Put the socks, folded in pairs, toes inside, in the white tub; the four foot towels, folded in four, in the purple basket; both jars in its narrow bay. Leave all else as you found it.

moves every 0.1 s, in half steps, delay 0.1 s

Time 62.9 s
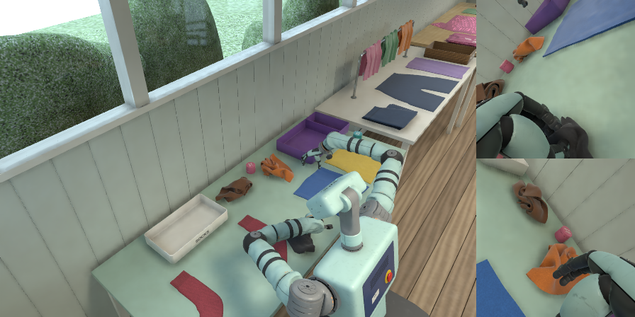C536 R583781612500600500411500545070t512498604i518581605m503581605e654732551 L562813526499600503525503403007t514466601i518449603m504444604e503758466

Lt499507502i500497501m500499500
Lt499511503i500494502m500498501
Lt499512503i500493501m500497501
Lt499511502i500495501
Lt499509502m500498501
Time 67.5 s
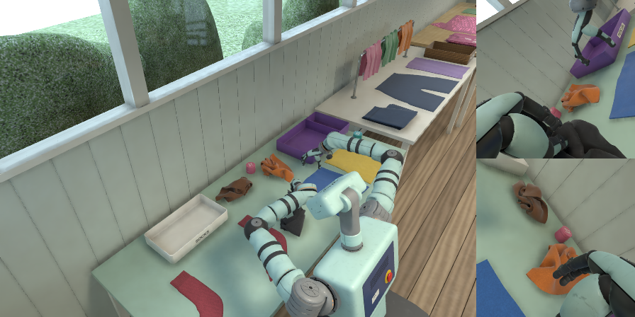C536 R583781612500600500411500545070t512498604i518581605m503581605e654732551 L554775554493594534521534408000t514461602i518450606m503452604e504741468

L477442514516498504500
L472444513515498502500e490476492
L470446512515498502500e487476489
L468446511516496504500i498529484
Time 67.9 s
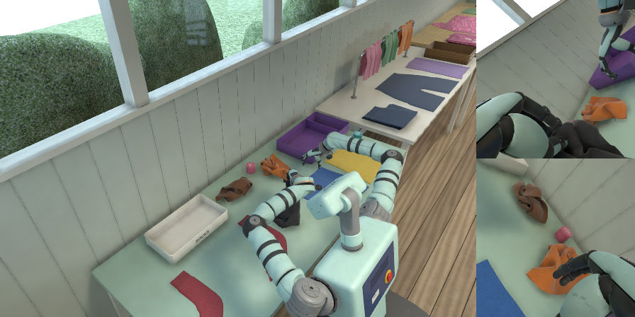C536 R583781612500600500411500545070t512498604i518581605m503581605e654732551 L548760558489589545521546414000t514461602i518449606m503452604e503736467

L465446509516494504500
L465448509514494505500
L463448510514494505500i498529484
L463448510513494503500
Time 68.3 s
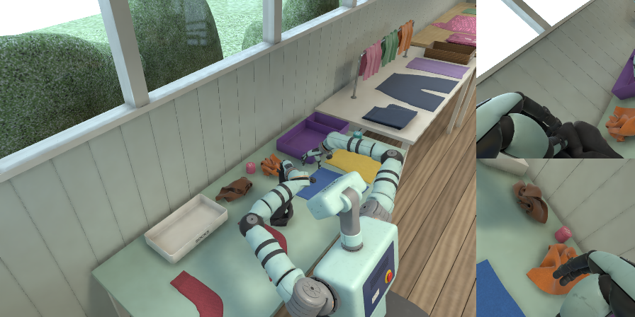C536 R583781612500600500411500545070t512498604i518581605m503581605e654732551 L540747562485583554522556420000t514461602i518449606m503452604e501732465

L466450511513496503500
L468452511511496503500e499482496
L472452511511496503500e500476494
L474454513509496504500
